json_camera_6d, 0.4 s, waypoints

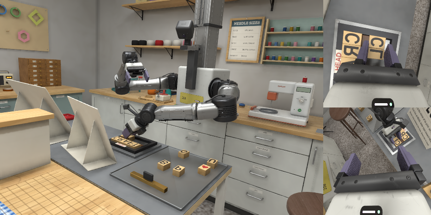R -126 -156 1215, 34 78 -53, -90 11 -42, 94. L -160 127 1105, -60 59 54, 59 -13 80, 41. Base. Camera 409, 6 -98 -20
{"right": {"position": [-0.126, -0.156, 1.215], "rotation": [0.266, -0.620, -0.738, -0.901, 0.114, -0.420], "gripper": 0.094}, "left": {"position": [-0.160, 0.127, 1.105], "rotation": [-0.546, -0.793, 0.269, 0.588, -0.134, 0.797], "gripper": 0.041}, "base": [0.000, 0.000, 0.000]}

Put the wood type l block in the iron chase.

{"right": {"position": [-0.126, -0.156, 1.215], "rotation": [0.266, -0.620, -0.738, -0.900, 0.114, -0.420], "gripper": 0.094}, "left": {"position": [-0.163, 0.128, 1.104], "rotation": [-0.546, -0.793, 0.269, 0.588, -0.133, 0.798], "gripper": 0.053}, "base": [0.000, 0.000, 0.000]}
